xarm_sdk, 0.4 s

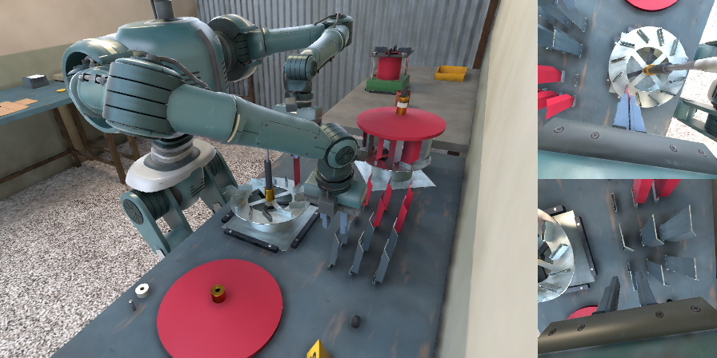R 495 -84 118, -2 21 -98, 100 0 -2, 28. L 327 68 181, 3 -21 -98, -100 -1 -2, 0. Base. Camera 663 -596 561, -46 72 -52, 86 51 -6
right.set_servo_cartesian([494.6, -83.5, 118.4, -179.0, -12.2, 89.6])
right.set_gripper_position(215)
left.set_servo_cartesian([327.5, 67.7, 181.5, -178.6, -12.2, -89.5])
left.set_gripper_position(2)
base.move(0.0, 0.0, 0.0)

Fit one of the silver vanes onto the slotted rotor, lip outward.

right.set_servo_cartesian([494.3, -83.2, 96.9, -179.1, -12.2, 89.6])
left.set_servo_cartesian([327.4, 68.1, 171.3, -178.9, -12.6, -89.4])
base.move(-0.2, 0.1, 0.0)
